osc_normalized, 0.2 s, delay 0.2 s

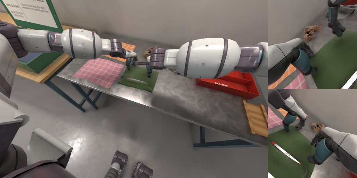R 678 122 70, 3 1 -100, 96 28 3, 48, tips 21 24 153, 30 91 155, 6 92 154. L 727 286 21, 2 -1 -100, -98 21 -2, 45, tips 21 -25 153, 30 -91 155, 6 -91 154. Base. Head 24 57. Camera 197 28 584, 49 22 -84, 41 -91 0

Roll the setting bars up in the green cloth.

[0.105, -0.042, -0.042, -0.003, 0.002, 0.024, 0.24, 0.000, 0.000, 0.000, 0.000, 0.006, 0.001, 0.000, 0.000, 0.000, 0.000, 0.000, 0.000, 0.000, 0.000, 0.000, 0.21, 0.000, 0.000, 0.000, 0.000, 0.000, 0.000, 0.000, 0.000, 0.000, 0.000, 0.000, 0.000, 0.000, 0.000]
